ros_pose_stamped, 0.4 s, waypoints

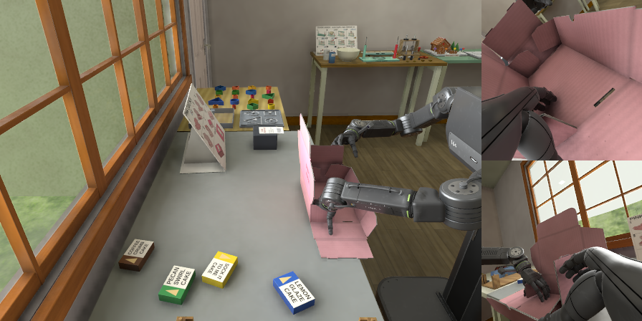R 448 -161 117, 1 93 -38, 87 18 45, 65, tips 13 0 105, 18 77 105, 3 79 105, -11 79 102, -23 79 90. L 572 116 4, 2 0 -100, 1 100 0, 81, tips 14 23 96, 18 -101 97, 3 -105 95, -11 -102 95, -24 -97 79. Base. Camera 816 990 706, 3 -88 -48, -100 -3 -2
right_pose: {position: {x: 0.4483, y: -0.1605, z: 0.1172}, orientation: {x: -0.423, y: -0.715, z: -0.482, w: 0.278}}
right_gripper: {position: 0.0649}
right_thumb: {thumb_x: 0.0130, thumb_y: 0.0004, thumb_z: 0.1048}
right_index: {index_x: 0.0178, index_y: 0.0771, index_z: 0.1050}
right_middle: {middle_x: 0.0033, middle_y: 0.0788, middle_z: 0.1052}
right_ring: {ring_x: -0.0109, ring_y: 0.0787, ring_z: 0.1025}
right_little: {little_x: -0.0231, little_y: 0.0790, little_z: 0.0902}
left_pose: {position: {x: 0.5716, y: 0.1156, z: 0.0037}, orientation: {x: 0.007, y: 1.000, z: -0.002, w: 0.009}}
left_gripper: {position: 0.0806}
left_thumb: {thumb_x: 0.0137, thumb_y: 0.0226, thumb_z: 0.0963}
left_index: {index_x: 0.0176, index_y: -0.1013, index_z: 0.0966}
left_middle: {middle_x: 0.0035, middle_y: -0.1046, middle_z: 0.0950}
left_ring: {ring_x: -0.0108, ring_y: -0.1017, ring_z: 0.0954}
left_little: {little_x: -0.0240, little_y: -0.0971, little_z: 0.0787}
base: {forward: 0.0000, left: 0.0000, turn_left: 0.000}

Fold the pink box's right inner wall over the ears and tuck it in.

right_pose: {position: {x: 0.4526, y: -0.0963, z: 0.1099}, orientation: {x: -0.300, y: -0.786, z: -0.532, w: 0.095}}
right_gripper: {position: 0.0647}
right_thumb: {thumb_x: 0.0128, thumb_y: 0.0009, thumb_z: 0.1047}
right_index: {index_x: 0.0188, index_y: 0.0781, index_z: 0.1060}
right_middle: {middle_x: 0.0033, middle_y: 0.0792, middle_z: 0.1052}
right_ring: {ring_x: -0.0109, ring_y: 0.0788, ring_z: 0.1024}
right_little: {little_x: -0.0233, little_y: 0.0804, little_z: 0.0901}
left_pose: {position: {x: 0.5704, y: 0.1163, z: -0.0096}, orientation: {x: 0.008, y: 1.000, z: 0.003, w: 0.002}}
left_thumb: {thumb_x: 0.0126, thumb_y: 0.0177, thumb_z: 0.0993}
left_index: {index_x: 0.0176, index_y: -0.0983, index_z: 0.0986}
left_middle: {middle_x: 0.0035, middle_y: -0.1026, middle_z: 0.0970}
left_ring: {ring_x: -0.0108, ring_y: -0.1029, ring_z: 0.0946}
left_little: {little_x: -0.0243, little_y: -0.0996, little_z: 0.0764}
base: {forward: 0.0000, left: 0.0001, turn_left: 0.000}
